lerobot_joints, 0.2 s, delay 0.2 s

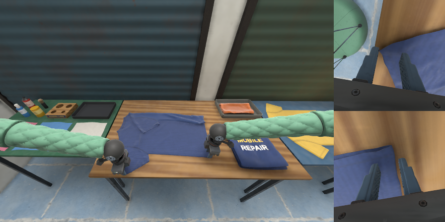R joints 87 59 -121 130 66 -66 -10, 518 -257 835, -1 0 -100, -100 5 1, 30. L joints 84 59 -123 140 56 -69 -1, 422 234 836, 0 0 -100, 100 0 0, 34. Torso joints 750. Base. Head 0 41. Camera 146 0 1516, 75 0 -66, 0 -100 0
{"right_j1.pos": 86.8, "right_j2.pos": 58.7, "right_j3.pos": -120.8, "right_j4.pos": 130.0, "right_j5.pos": 65.6, "right_j6.pos": -66.2, "right_j7.pos": -10.2, "right_grip.pos": 27, "left_j1.pos": 83.6, "left_j2.pos": 59.1, "left_j3.pos": -123.4, "left_j4.pos": 140.2, "left_j5.pos": 55.7, "left_j6.pos": -69.3, "left_j7.pos": -1.4, "left_grip.pos": 31, "t1.pos": 749.7, "forward.pos": 0.0, "left.pos": 0.0, "turn_left.pos": 0.0, "pan.pos": 0.1, "tilt.pos": 41.2}

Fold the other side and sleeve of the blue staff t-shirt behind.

{"right_j1.pos": 86.1, "right_j2.pos": 58.6, "right_j3.pos": -120.9, "right_j4.pos": 129.1, "right_j5.pos": 65.2, "right_j6.pos": -65.6, "right_j7.pos": -10.7, "right_grip.pos": 27, "left_j1.pos": 82.7, "left_j2.pos": 57.9, "left_j3.pos": -123.2, "left_j4.pos": 139.1, "left_j5.pos": 55.2, "left_j6.pos": -68.9, "left_j7.pos": -0.9, "left_grip.pos": 31, "t1.pos": 749.7, "forward.pos": 0.0, "left.pos": 0.0, "turn_left.pos": 0.0, "pan.pos": 0.1, "tilt.pos": 41.1}
